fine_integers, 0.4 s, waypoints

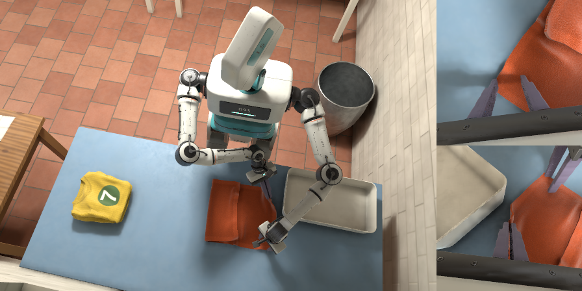R 368 178 60, 43 39 -82, 60 -80 -7, 4. L 579 196 25, 4 -4 -100, -71 -70 0, 52. Base. Camera 806 9 1536, -40 -7 -91, -19 98 1
36758,17760,6007,-26434,-8520,-8009,440,57906,19596,2464,28795,-11986,753,5218,0,0,0

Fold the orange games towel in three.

36759,17759,6003,-26441,-8483,-8004,0,57911,19606,2053,28796,-11977,761,5218,-7,1,2
